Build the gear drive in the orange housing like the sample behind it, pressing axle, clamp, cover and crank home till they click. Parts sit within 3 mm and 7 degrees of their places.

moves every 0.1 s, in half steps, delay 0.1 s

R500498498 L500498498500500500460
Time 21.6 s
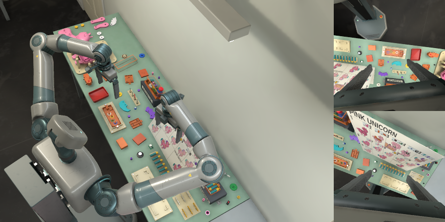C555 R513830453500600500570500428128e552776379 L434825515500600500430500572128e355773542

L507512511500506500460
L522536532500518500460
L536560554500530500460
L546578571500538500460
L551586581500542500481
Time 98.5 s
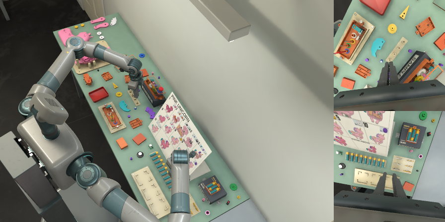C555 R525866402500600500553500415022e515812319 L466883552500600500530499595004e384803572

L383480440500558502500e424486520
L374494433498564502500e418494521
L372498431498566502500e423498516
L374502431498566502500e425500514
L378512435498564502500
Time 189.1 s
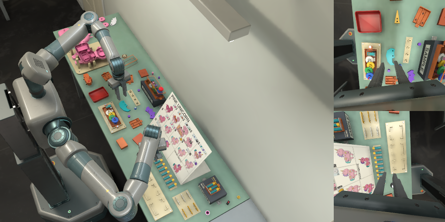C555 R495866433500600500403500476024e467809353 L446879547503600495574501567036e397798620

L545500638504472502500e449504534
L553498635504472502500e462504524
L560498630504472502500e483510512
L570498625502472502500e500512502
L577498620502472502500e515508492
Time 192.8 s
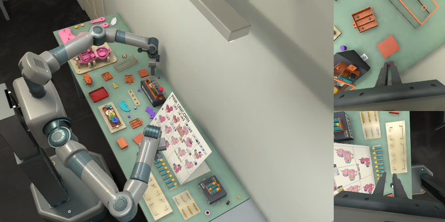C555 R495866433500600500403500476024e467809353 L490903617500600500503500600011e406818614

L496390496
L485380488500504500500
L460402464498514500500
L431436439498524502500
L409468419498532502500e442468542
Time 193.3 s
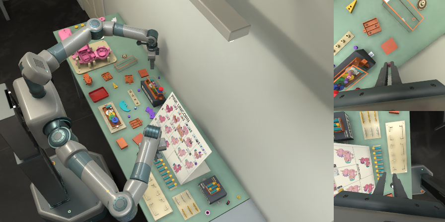C555 R495866433500600500403500476024e467809353 L487883613501600501507499600011e400805619

L402486408498536502500e440478541
L397494405498536502500e447480534
L397498403498536502500
L397498403498536502500
L397498403498538502500
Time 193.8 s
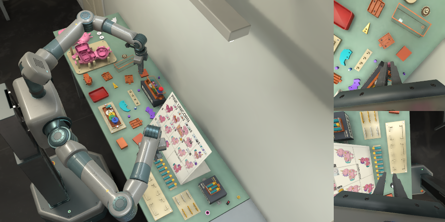C555 R495866433500600500403500476024e467809353 L470880596501600501529499596011e390801625

L397496403498538500500e471492515
L397496403498538500500e479490510
L397496403498538502500e485490508
L399498400498538502500e500492498
L404498396498538502500e511492493
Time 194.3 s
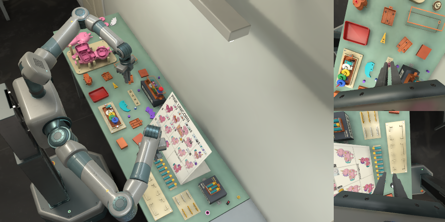C555 R495866433500600500403500476024e467809353 L447879574501600501555499583011e383798629

L412498391498538502500
L421498384498538502500
L431498379498538502500
L444498373498538500500
L456500372498538500500
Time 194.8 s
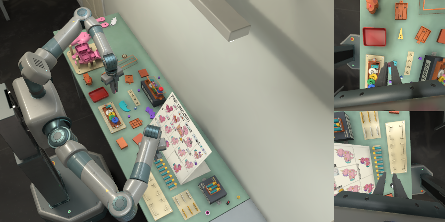C555 R495866433500600500403500476024e467809353 L432879553500600501574499567011e390797625

L465514383498534500500e592500424
L473530402498528502500
L481540436
L491540469498508500500
L495530490
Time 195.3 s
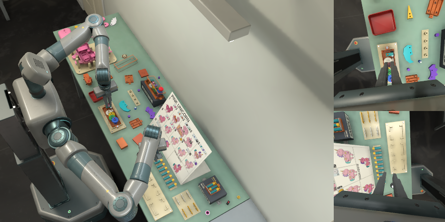C555 R495866432500600500403500476024e467809353 L425884529500600500587500549011e409799610

hold
L496506500
hold
hold
hold
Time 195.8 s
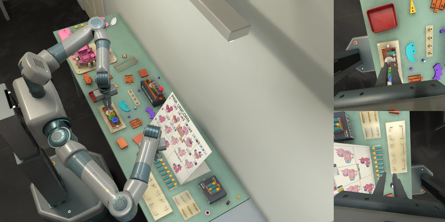C555 R495866433500600500403500476024e467809353 L425887529500600500588500548011e409801610

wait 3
L498502500
L498506498
L498510498
L498512500
L498512500
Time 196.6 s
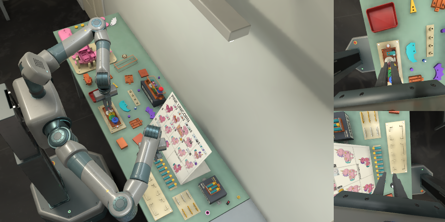C555 R495866433500600500403500476024e467809353 L425889529500600500588500548011e409802610

L498512500
L498512500
L498514500
L496514500
L496514500
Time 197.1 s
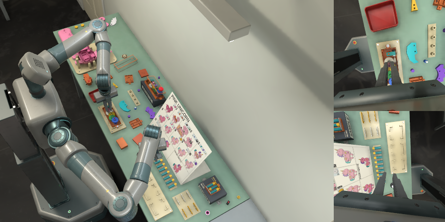C555 R495866433500600500403500476024e467809353 L425891529500600500588500548011e410804610

L496512500
L496510500
L498506500
hold
hold
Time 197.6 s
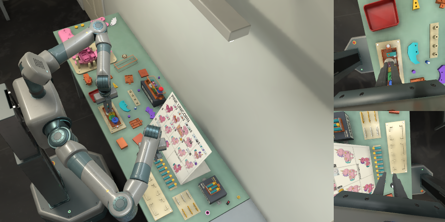C555 R495866433500600500403500476024e467809353 L425894529500600500588500548011e410806610

hold
L498500500500500500510
hold
hold
hold
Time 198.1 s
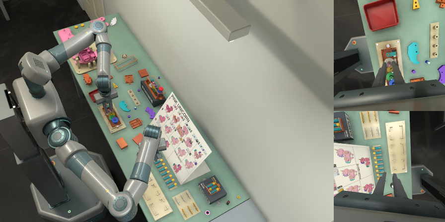C555 R495866433500600500403500476024e467809353 L425894529500600500588500548021e410806610

L496488500
L496468500
L496440500
L498416500
L500396504
L507382509500496500500
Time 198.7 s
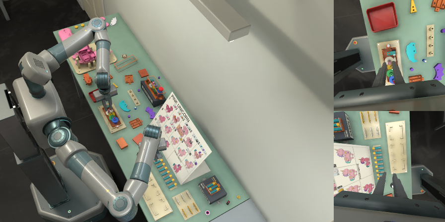C555 R495866433500600500403500476024e467809353 L425884529500600500588500548021e408797610

L523394530502486500500
L550428557502472498500e453454529
L575464580500462498504e452484537
L589486597500456498500
L593494601500454498500
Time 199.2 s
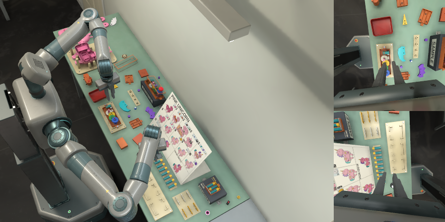C555 R495866433500600500403500476024e467809353 L434868538501600500579499561025e399788616

L593498601502452496500
L595500600502452496500
L596500602502452496500e487510511
L596500602502452496500
L596500602502452496500
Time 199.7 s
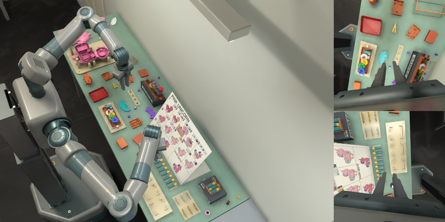C555 R495866433500600500403500476024e467809353 L454867559502600500554499584025e394791620

L595498600502452496500
L595500600502452496500
L595500600501452494500e525510485
L595500600501452494500
L595498600501452494500
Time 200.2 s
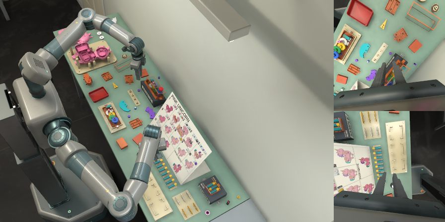C555 R495866433500600500403500476024e467809353 L474867580503600501522498598025e397793619

L595498600501454494500
L595500600502454496500
L595502600502452496500e561518447
L584522587502458496500
L563558566501468494500
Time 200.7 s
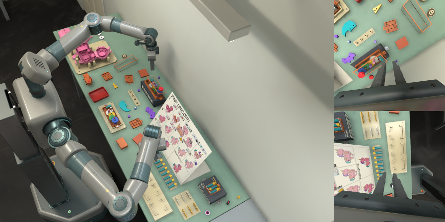C555 R495866433500600500403500476024e467809353 L494868601504600502488499599025e408797611

L539596540502480496500
L518622520
L507622507
L500606502e509560493
L498574500
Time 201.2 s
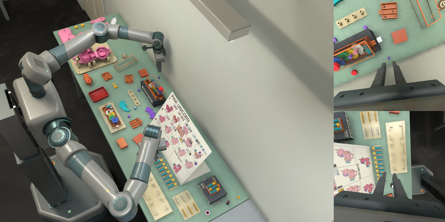C555 R495866433500600500403500476024e467809353 L501886609505600503476499597025e412809608

L496542498
hold
hold
hold
L498516500
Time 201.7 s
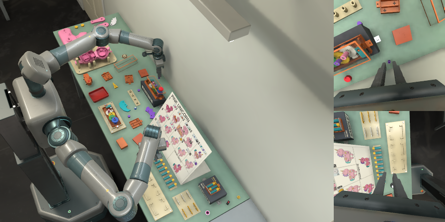C555 R495866433500600500403500476024e466808353 L501896608506600503476498597025e413814608

L496532500
L496544498
L496542498
L496530498
hold
